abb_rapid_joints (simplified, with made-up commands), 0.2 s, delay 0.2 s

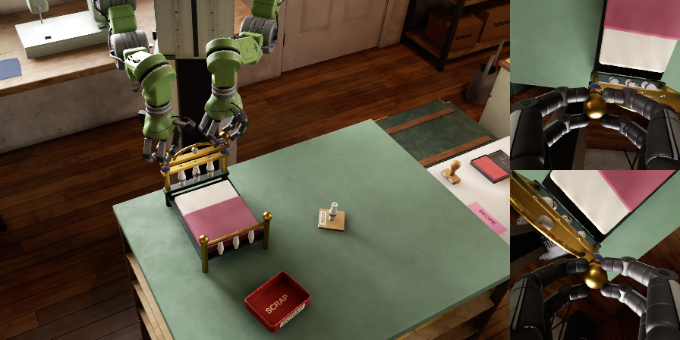R joints -20 -15 61 71 111 158 149, 447 -62 180, 0 0 -100, 95 -30 0, 13, tips 18 -14 131, 18 15 130, -18 15 131, -18 -15 131. L joints -20 -39 74 80 64 -153 -154, 376 92 181, 1 0 -100, 53 -85 0, 14, tips 19 15 131, 18 -15 130, -18 -14 131, -18 15 130. Torso joints 837. Base. Camera 1485 98 1117, -72 5 -69, 4 100 3
T_ROB_R: MoveAbsJ [-20.2,-15.3,60.7,70.9,111.5,157.8,149.4], v10, fine, tool0;
T_ROB_R: g_MoveTo 12.7;
T_ROB_R: Set_thumb [18.3,-14.0,130.9];
T_ROB_R: Set_index [18.4,14.7,130.4];
T_ROB_R: Set_middle [-18.4,14.5,130.7];
T_ROB_R: Set_ring [-18.4,-14.8,130.5];
T_ROB_L: MoveAbsJ [-19.9,-39.3,74.2,80.1,64.0,-152.8,-154.0], v10, fine, tool0;
T_ROB_L: g_MoveTo 13.6;
T_ROB_L: Set_thumb [18.6,14.9,130.5];
T_ROB_L: Set_index [18.4,-14.7,130.4];
T_ROB_L: Set_middle [-18.4,-14.3,130.5];
T_ROB_L: Set_ring [-18.4,14.9,130.4];
Set_torso [837.3];
Set_base [0.0,0.0,0.0];

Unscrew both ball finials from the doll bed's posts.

T_ROB_R: MoveAbsJ [-20.3,-15.0,60.3,71.0,111.7,157.6,149.6], v10, fine, tool0;
T_ROB_R: g_MoveTo 0.8;
T_ROB_R: Set_thumb [18.3,-8.6,131.0];
T_ROB_R: Set_index [18.4,7.1,130.5];
T_ROB_R: Set_middle [-18.4,10.1,130.8];
T_ROB_R: Set_ring [-18.4,-7.2,130.6];
T_ROB_L: MoveAbsJ [-19.8,-39.0,74.3,79.4,64.2,-153.0,-153.9], v20, fine, tool0;
T_ROB_L: g_MoveTo 3.2;
T_ROB_L: Set_thumb [18.6,9.3,130.6];
T_ROB_L: Set_index [18.4,-10.4,130.5];
T_ROB_L: Set_middle [-18.4,-6.7,130.6];
T_ROB_L: Set_ring [-18.4,7.3,130.4];
